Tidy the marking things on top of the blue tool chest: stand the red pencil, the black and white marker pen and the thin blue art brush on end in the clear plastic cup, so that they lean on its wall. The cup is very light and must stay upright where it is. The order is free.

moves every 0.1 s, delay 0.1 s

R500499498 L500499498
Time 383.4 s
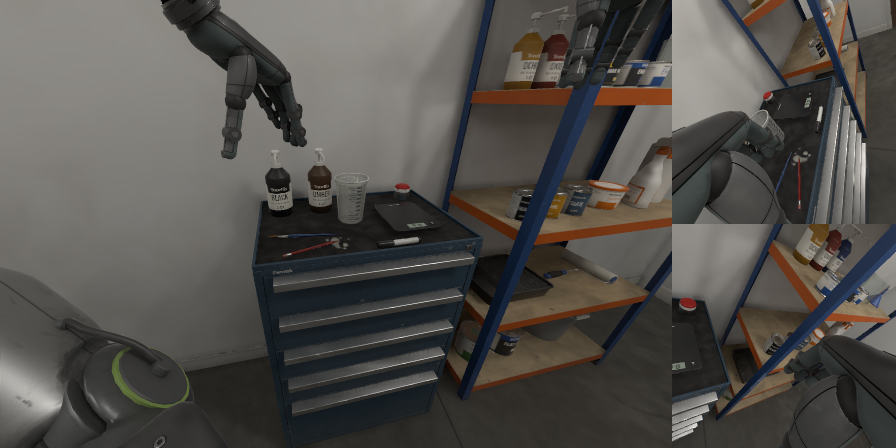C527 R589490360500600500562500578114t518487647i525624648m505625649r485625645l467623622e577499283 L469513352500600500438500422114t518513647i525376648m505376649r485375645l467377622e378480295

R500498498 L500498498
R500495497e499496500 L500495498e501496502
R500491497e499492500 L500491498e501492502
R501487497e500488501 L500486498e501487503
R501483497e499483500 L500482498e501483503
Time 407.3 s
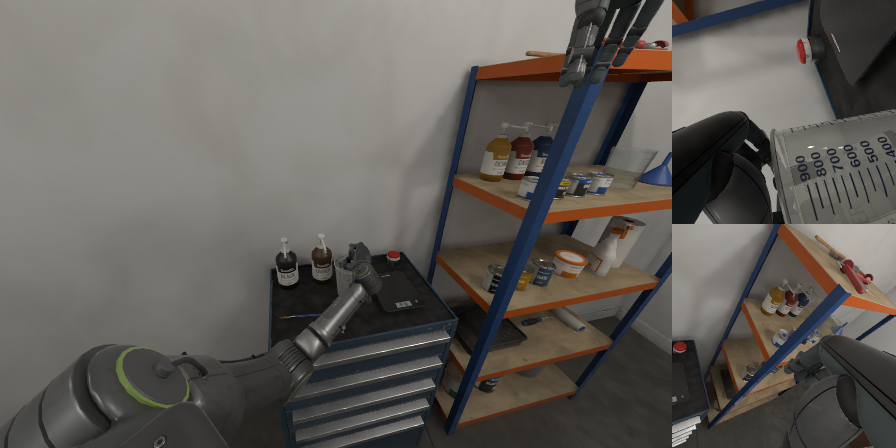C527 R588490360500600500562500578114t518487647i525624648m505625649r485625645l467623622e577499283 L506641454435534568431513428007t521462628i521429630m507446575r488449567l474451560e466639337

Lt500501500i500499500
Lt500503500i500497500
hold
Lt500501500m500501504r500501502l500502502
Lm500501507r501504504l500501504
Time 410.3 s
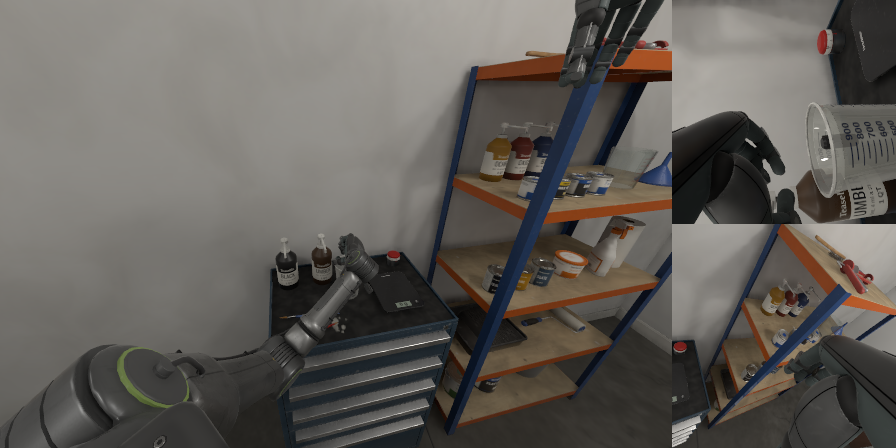C527 R588490360500600500562500578114t518487647i525624648m505625649r485625645l467623622e577499283 L498631444437554556444518419009t521463628i521425630m507448588r488452578l475453571e460639340

L472491467489488482500
L472495469489487482500
L471501471490487482500
L470509473491487481500
L469516476492487481500
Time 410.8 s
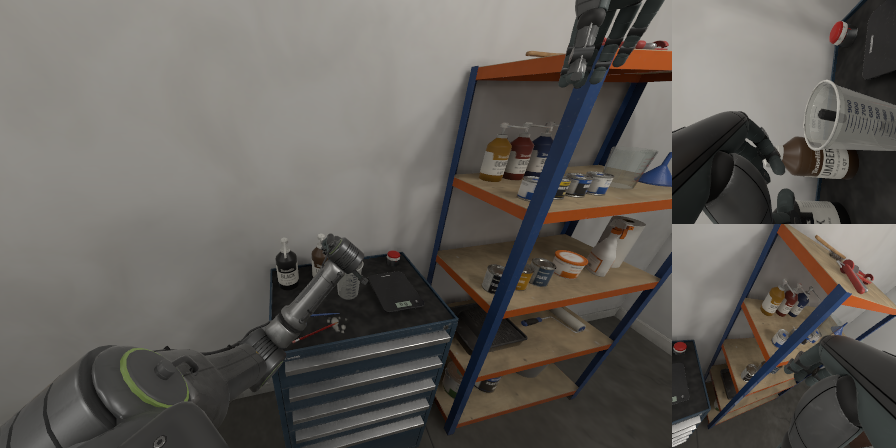C527 R588490360500600500562500578114t518487647i525624648m505625649r485625645l467623622e577499283 L487629430447576536463518409009t521463628i521425630m507448588r488452578l475453571e447636344

L468524479492487481500
L468531482492487481500
L467539484493487481500
L467545486494487481500
L466551488495487481500
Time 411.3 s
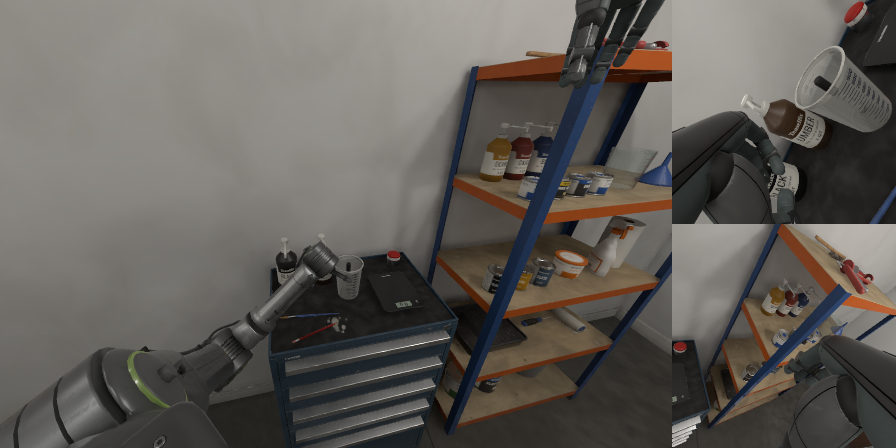C527 R589490360500600500562500578114t518487647i525624648m505625649r485625645l467623622e577499283 L473643420468593517488514402009t521463628i521425630m507448588r488452578l475453571e422635340

L466553489495487481500
L467553490495487481500
L470550491495488482500
L477541493496490485500
L485531495497492489500
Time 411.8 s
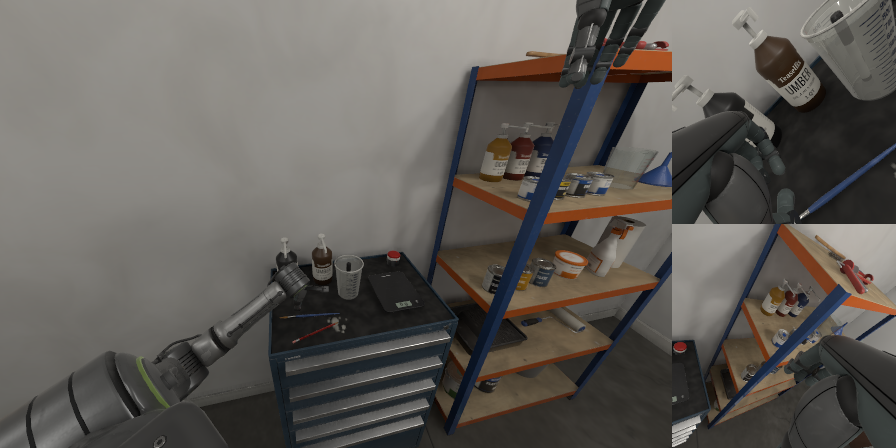C527 R589490360500600500562500578114t518487647i525624648m505625649r485625645l467623622e578499283 L460667416492600506509506401009t521463628i521425630m507448588r488452578l475453571e402634330

L493517497
L497507498
hold
hold
hold
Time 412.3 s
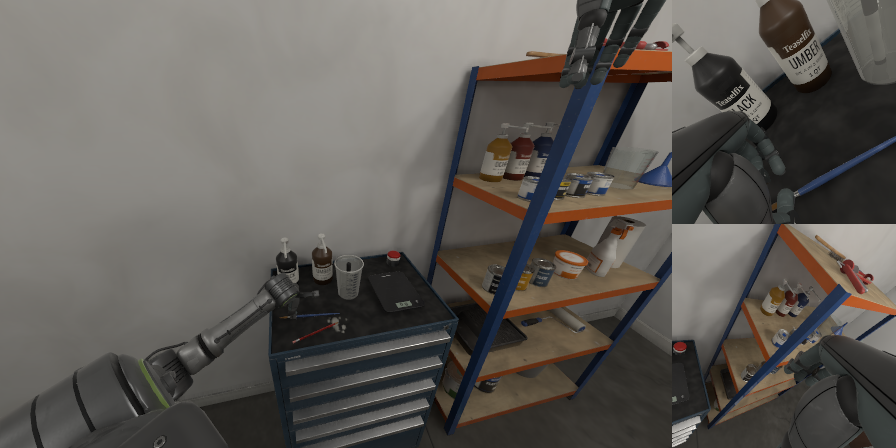C527 R589490360500600500562500578114t518487647i525624648m505625649r485625645l467623622e577499283 L458673416500600503515503401009t521463628i521425630m507448588r488452578l475453571e400635328

hold
L502505499
L504511499
L504517498
L503517498
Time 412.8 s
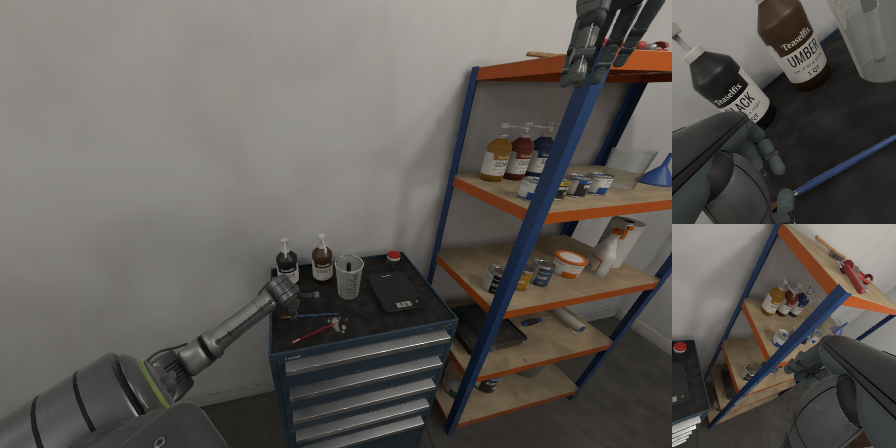C527 R589490360500600500562500578114t518487647i525624648m505625649r485625645l467623622e578499283 L458675416500600503515503401009t521463628i521425630m507448588r488452578l475453571e401636327

L502515498
L501511499
L500506499
hold
L500500498
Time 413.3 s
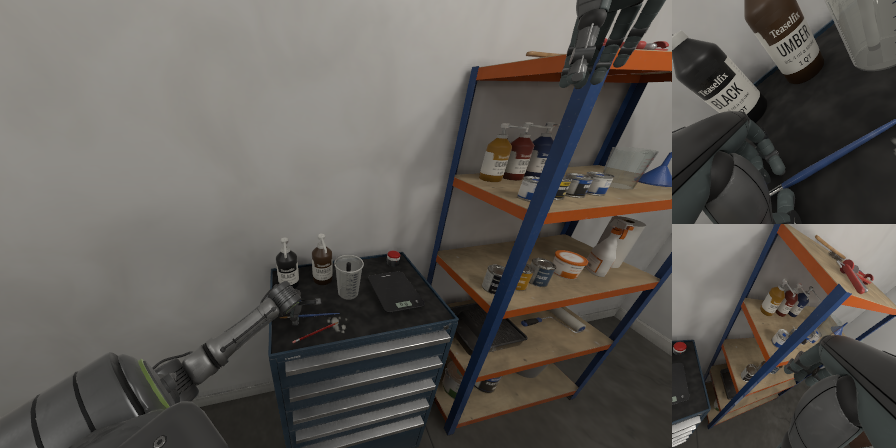C527 R589490360500600500562500578114t518487647i525624648m505625649r485625645l467623622e577499283 L459681416499600503515503401009t521463628i521425630m507448588r488452578l475453571e404639325

Li499501500
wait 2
Lt500498500i500503500
Lt500496500i500505500
Li501505500
Lt500497500i500505500
Li500505500
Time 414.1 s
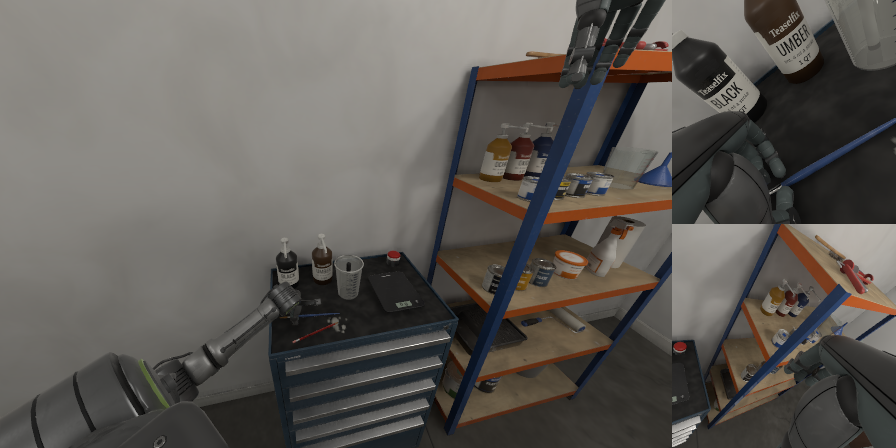C527 R589490360500600500562500578114t518487647i525624648m505625649r485625645l467623622e577499283 L459681416500600503515503401002t521459628i522430629m507448588r488452578l475453571e404639325

Lt500498500i500504500
Lt500497500i500504500
Lt500496500i500504500
Lt500496500i500504500
Lt500500499i500501499
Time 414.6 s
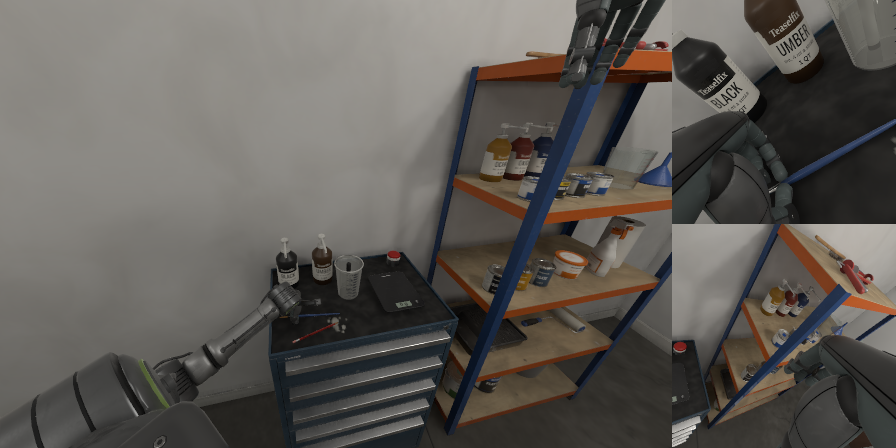C527 R589490360500600500562500578114t518487647i525624648m505625649r485625645l467623622e577499283 L459681416500600503515503401000t520456628i522435629m507448588r488452578l475453571e404639325

Lt501498498i501503498m500500498r500500498l500500498
Lt501495497i501505497m500500496r500500496l500500497
L500495498t501495498l501500497
L500487499500501500500t501495498m500500496r500500497l501499497
L502475500501503501500m500500496r500500497l501499497
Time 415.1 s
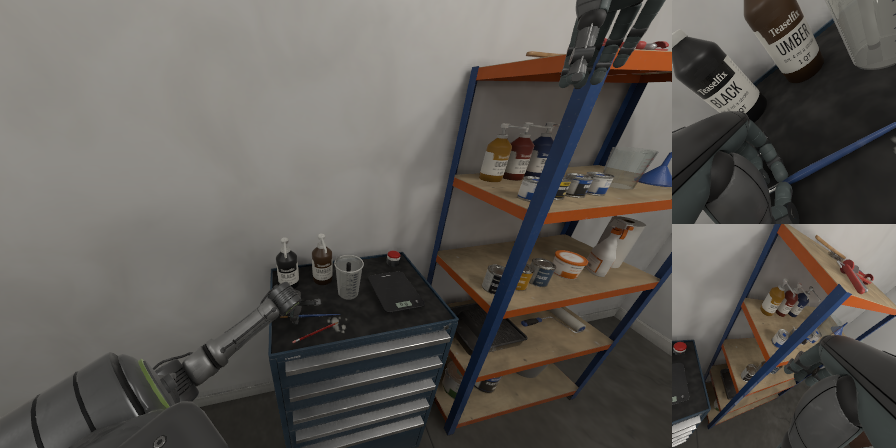C527 R589490360500600500562500578114t518487647i525624648m505625649r485625645l467623622e577499283 L459681415499600503515503401000t521455627i522436629m508448584r488452575l475453568e403639325

L504462501502506503500i501505498m500500496r500500497l500499497
L507450502503510506500m500500496r500499497l500500497
L510442503503514509500m500500496r500499497l500500497
L512437505504516511500
L514436506504517512500t501494498m500499497r499499497l500499498
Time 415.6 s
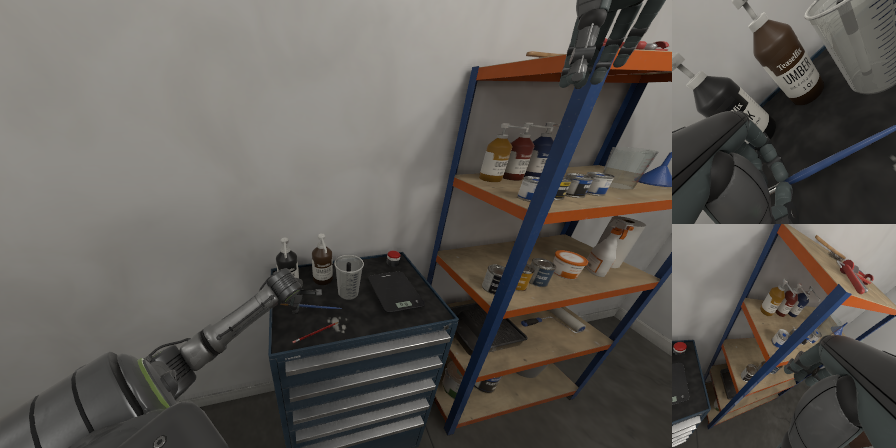C527 R589490360500600500562500578114t518487647i525624648m505625649r485625645l467623622e578499283 L461663417493599507502507400000t521455627i523436629m508448577r489451570l475452563e401631333

L515436507504516513500
L516436509505514514500
L518437511505511515500m500499499r500498499l500499499
L520438513506509517500
L522440515506506518500
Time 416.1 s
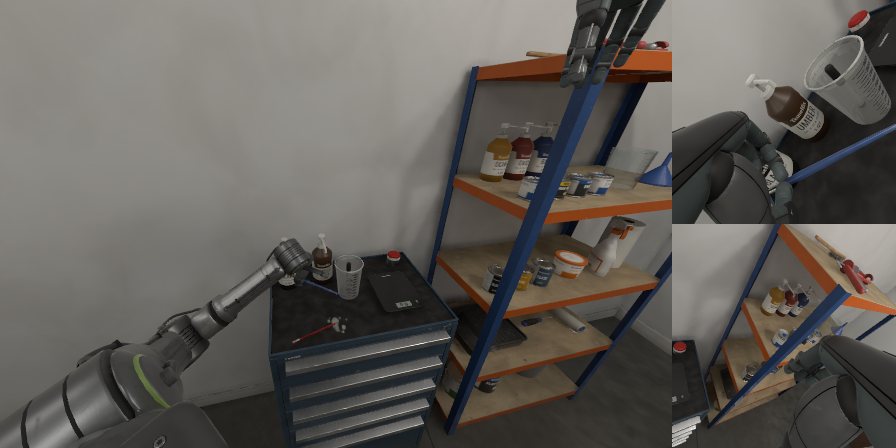C527 R589490360500600500562500578114t518487647i525624648m505625649r485625645l467623622e578499283 L467636422475595518478512403000t521455628i523436629m508447575r488450567l474451561e410622347

L524442517507503520500
L525443519507501521500
L525443520507501521500
L526445520507500522500
L527448521507500522500
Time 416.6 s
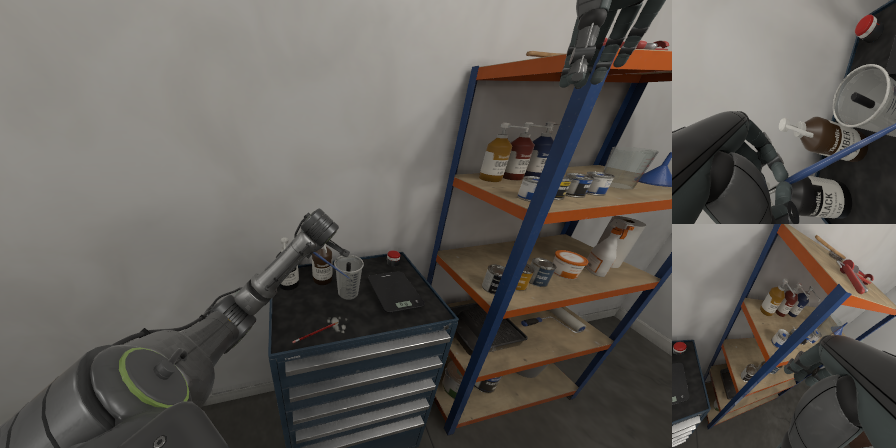C527 R589490360500600500562500578114t518487647i525624648m505625649r485625645l467623622e577499282 L476611431450582528470514406000t521455628i523436629m508446574r488449567l474450560e438619358

L530455524507499522500
L533463527506499523500
L536475531504498523500
L539487533502497522500
L540497534501496520500
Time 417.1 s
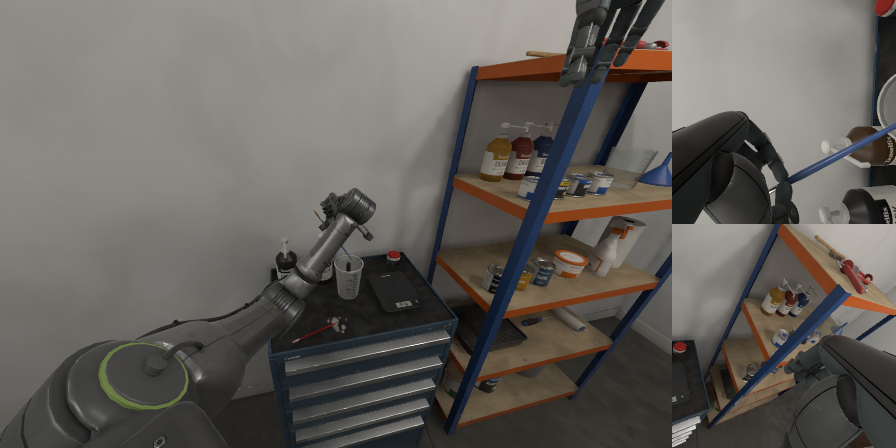C527 R588490360500600500562500578114t518487647i525624648m505625649r485625645l467623622e577499283 L488594443426560532468510406000t521455628i523436629m508446574r488449567l474450560e469612361

L538506532500496518500
L535512528500497515500
L528514522499498512500
L521513516499499508500
L512509509
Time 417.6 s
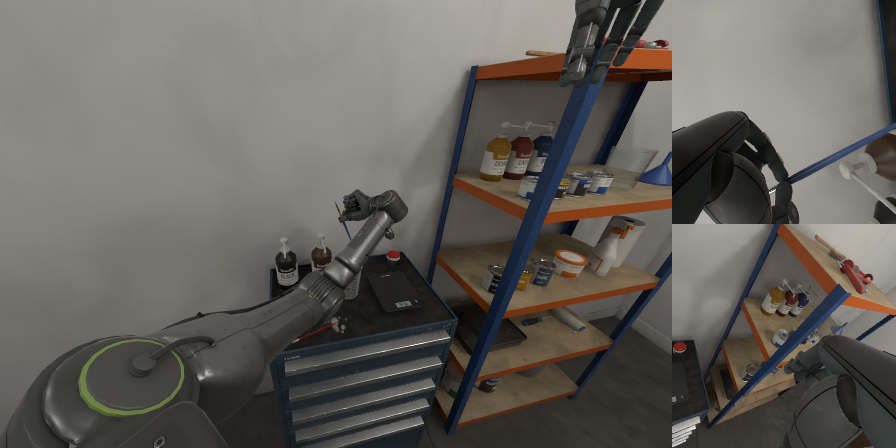C527 R588490360500600500562500578114t518487647i525624648m505625649r485625645l467623622e576499282 L502596456413541525473501404000t521455628i523436629m508446574r488449567l474450560e488603360

hold
L501502500501500500500
hold
L500499498
hold
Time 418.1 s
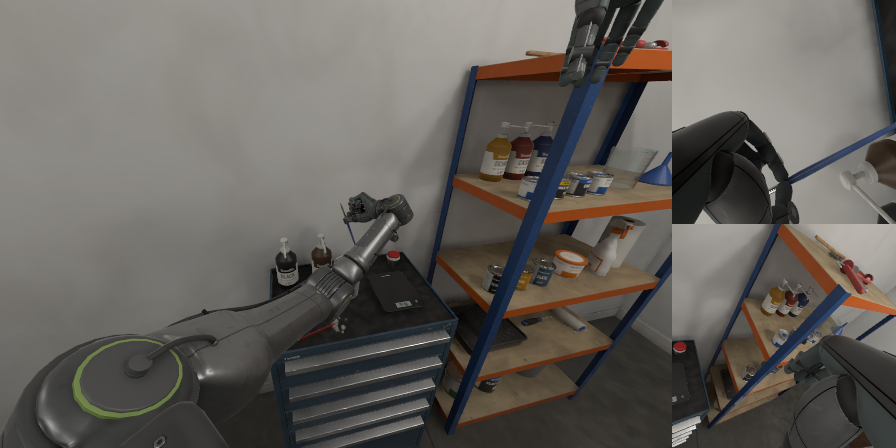C527 R588490360500600500562500578114t518487647i525624648m505625649r485625645l467623622e577499282 L504598458411539525474501404000t521455628i523436629m508446574r488449567l474450560e490601360

L499501498
L494507499
L492513500
L494517500
L497519499
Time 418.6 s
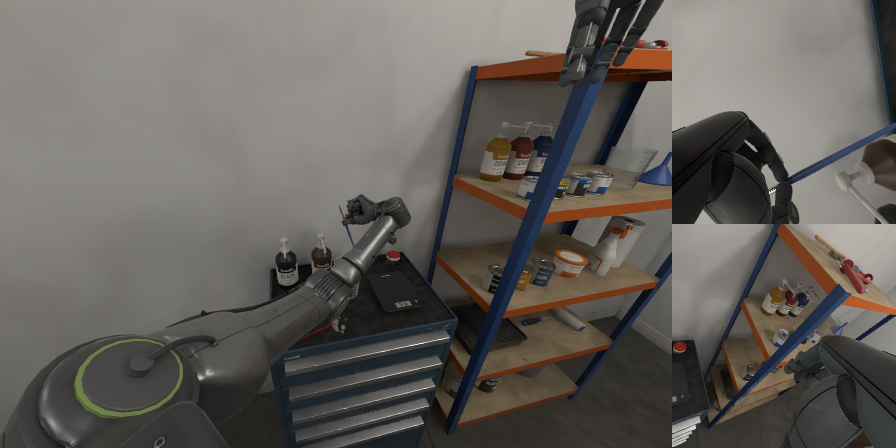C527 R588490360500600500562500578114t518487647i525624648m505625649r485625645l467623622e576499282 L502601458412540525473501404000t521455628i523436629m508446574r488449567l474450560e489603360

L499519498
L499517497
L497516496
L493514494
L487509493
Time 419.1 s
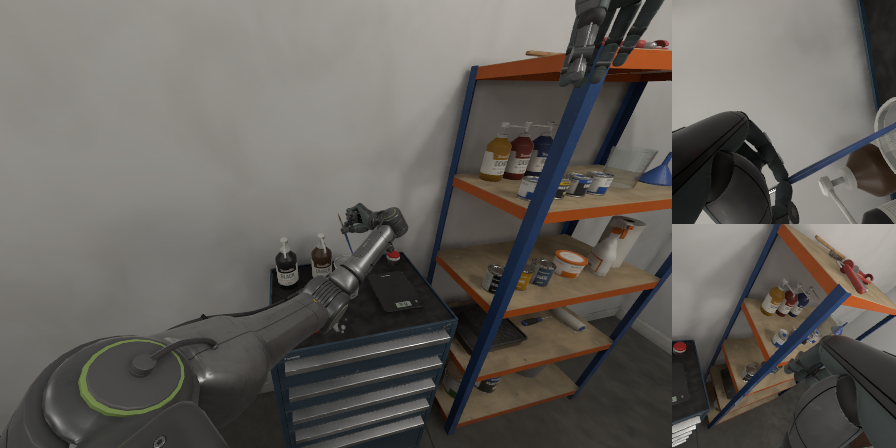C527 R588490360500600500562500578114t518487647i525624648m505625649r485625645l467623622e576499282 L501610458411539525473501404000t521455628i523436629m508446574r488449567l474450560e487608358

L483504492
L481502491
L482502491
L484502491
L488501493
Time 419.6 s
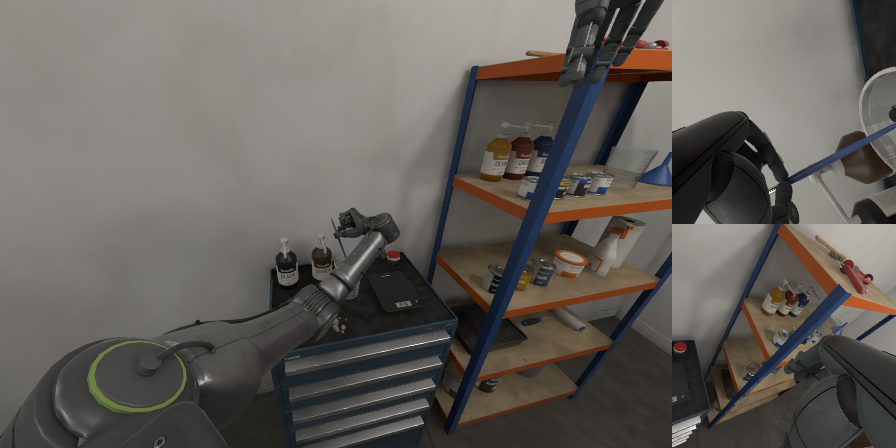C527 R588490360500600500562500578114t518487647i525624648m505625649r485625645l467623622e577499282 L495612455412540525473501404000t521455628i523436629m508446574r488449567l474450560e482613357

hold
hold
hold
L502495497502500505500
L505493496504500509500
L509493497507500513500
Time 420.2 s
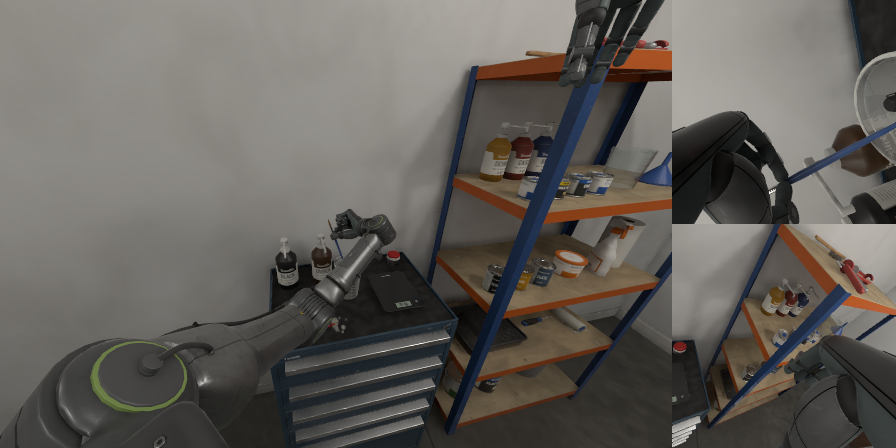C527 R588490360500600500562500578114t518487647i525624648m505625649r485625645l467623622e577499282 L492612454411537525473501404000t521455628i523436629m508446574r488449567l474450560e480616355

L512493499508500515500
L516495502508500515500
L518495504507500513500
L515497506504500509500
L510498506
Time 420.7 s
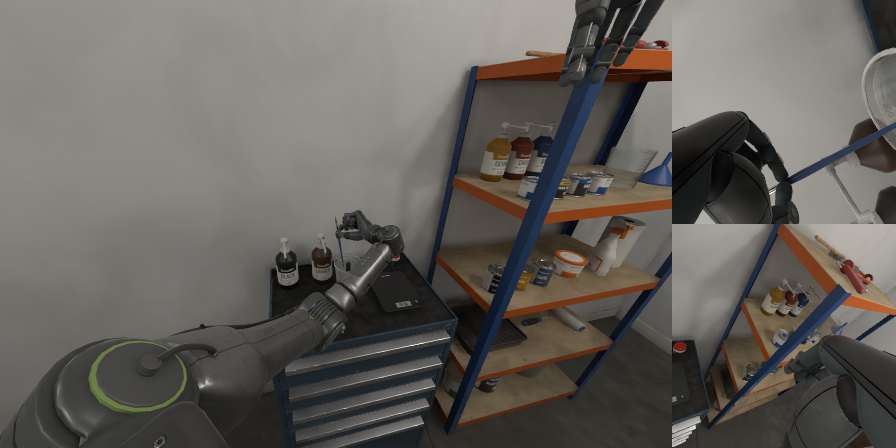C527 R588490360500600500562500578114t518487647i525624648m505625649r485625645l467623622e577499282 L498609456405516527473506404000t521455628i523436629m508446574r488449567l474450560e488615353

L506498505
L504498502
L504498498
L505499495
L506500491
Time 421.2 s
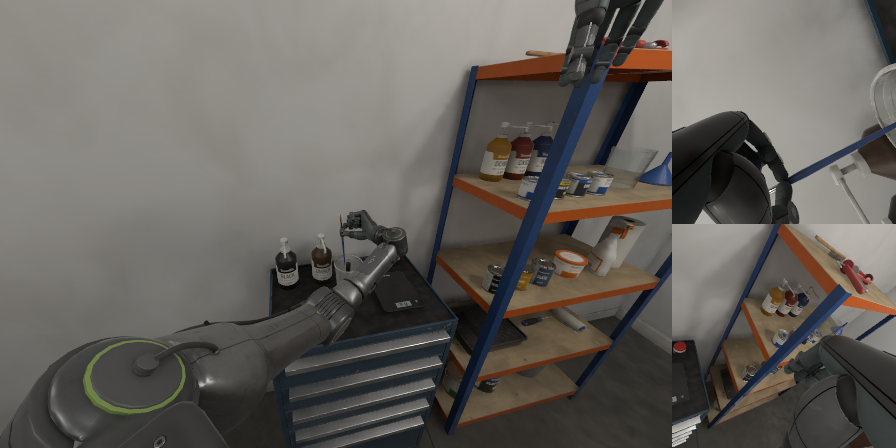C527 R588490360500600500562500578114t518487647i525624648m505625649r485625645l467623622e577499282 L501609458405513528473506404000t521455628i523436629m508446574r488449567l474450560e490612353

L507500489
L508500487
L509500487
L509501486
L509501487
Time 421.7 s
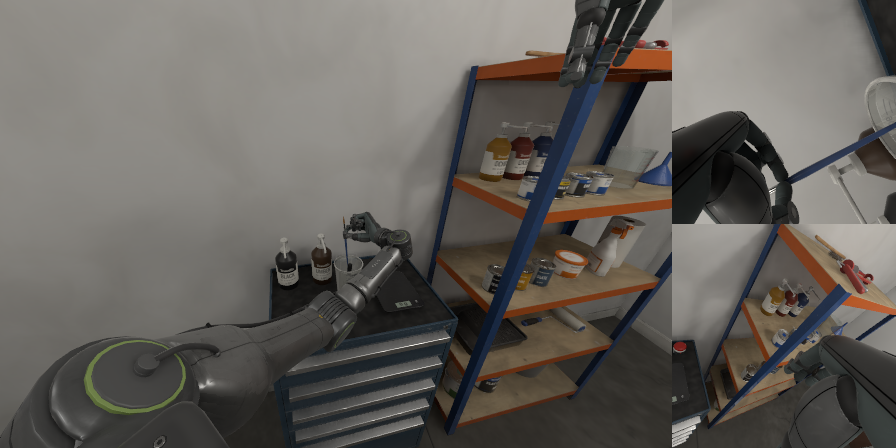C527 R588490360500600500562500578114t518487647i525624648m505625649r485625645l467623622e576499282 L504610454405513528473506404000t521455628i523436629m508446574r488449567l474450560e492615351

L507501488
L506500491
hold
L502499496
hold
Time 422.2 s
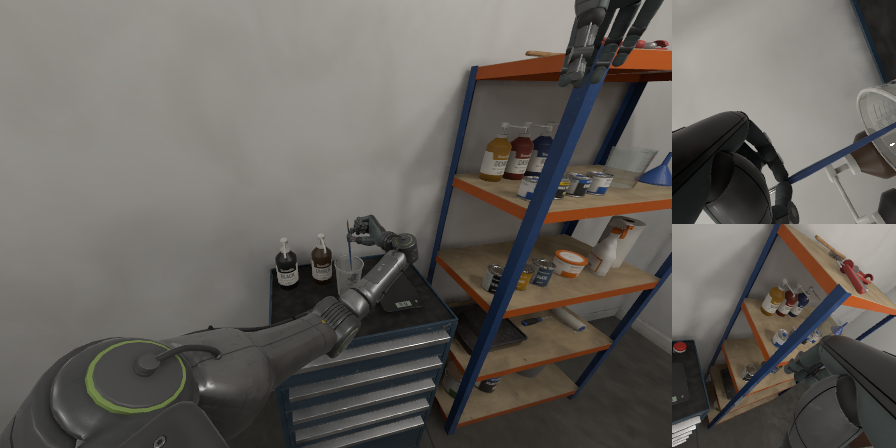C527 R588490360500600500562500578114t518487647i525624648m505625649r485625645l467623622e576499283 L507611451405513528473506404000t521455628i523436629m508446574r488449567l474450560e493616349

hold
hold
L494503497498500501500
L489509496496501502500
L485520496493501503500
L486529496493501504500
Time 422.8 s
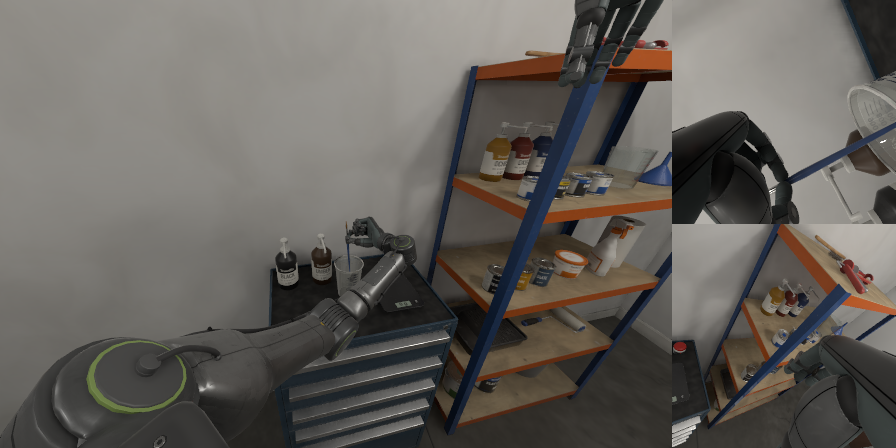C527 R588490360500600500562500578114t518487647i525624648m505625649r485625645l467623622e576499283 L504614450405513528472502404000t521455628i523436629m508446574r488449567l474450560e491618348

L490539497
L495543497
L499542498
L500538497
L500529498
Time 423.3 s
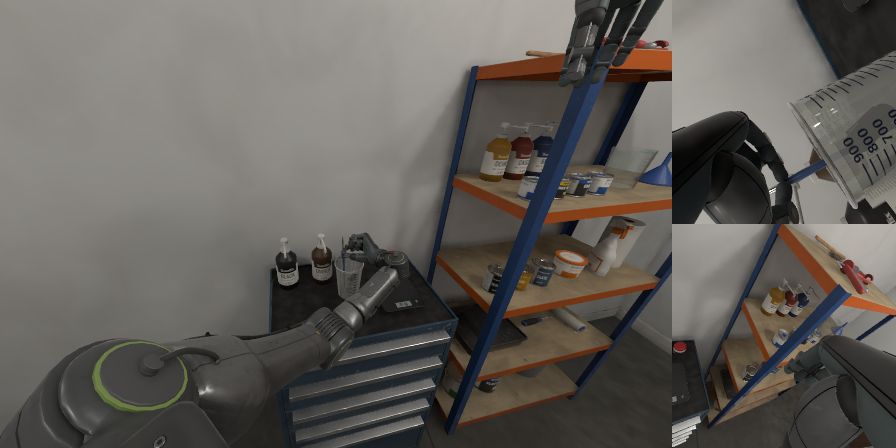C527 R588490360500600500562500578114t518487647i525624648m505625649r485625645l467623622e577499282 L502632450404511527472497404000t521455628i523436629m508446574r488449567l474450560e490622345

L500520498
L499511498
hold
hold
hold
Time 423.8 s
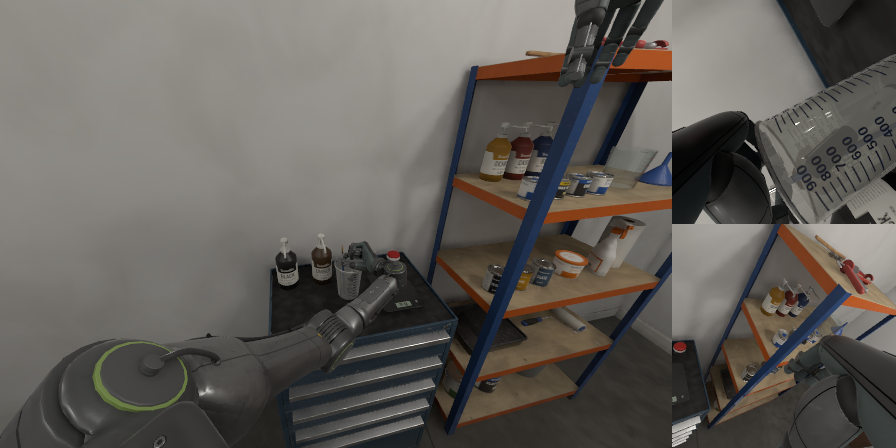C527 R588490360500600500562500578114t518487647i525624648m505625649r485625645l467623622e576499282 L501638450405511528472497404000t521455628i523436629m508446574r488449567l474450560e490623345

hold
hold
hold
L500497497
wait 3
Lt500496498
L500498498t500499499i500501499
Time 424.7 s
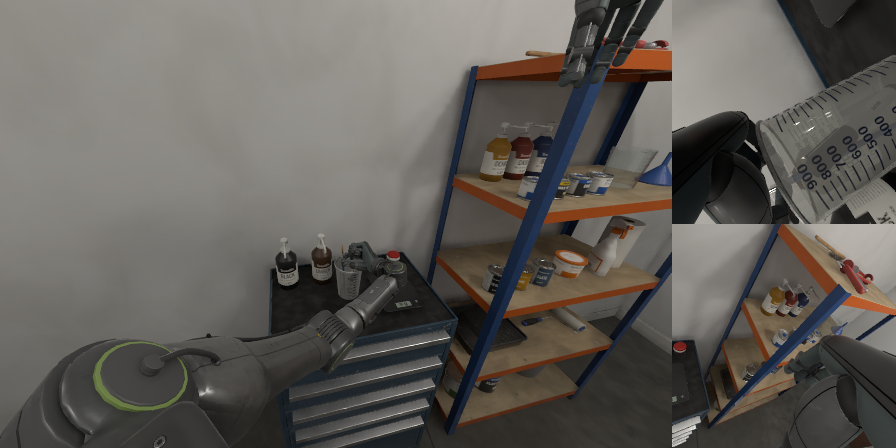C527 R588490360500600500562500578114t518487647i525624648m505625649r485625645l467623622e576499283 L502638450405511528472497404000t521455628i523436629m508446574r488449567l474450560e490623345

Lt500501500i500499500
hold
Lt500501500i500499500
Lt500501500i500499500
Lt500503500i499497500
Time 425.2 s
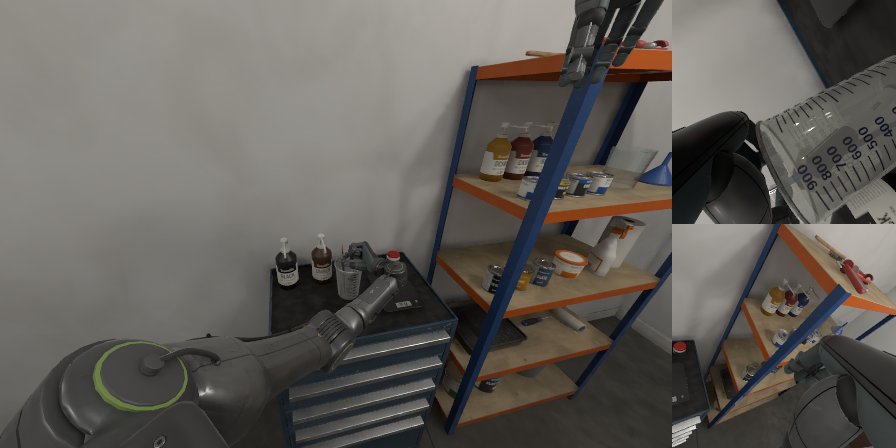C527 R588490360500600500562500578114t518487647i525624648m505625649r485625645l467623622e576499283 L502638450405511528472497404000t521457628i522434630m508446574r488449567l474450560e490623345

Lt500506500i499493500m500501504r500501502l501502502
Lt500504500m500502508r500504504l500501504
Lm500502509r500502507l501503505
Lm500500507r500501505l501501506
Lm500500506r500500503l500500504
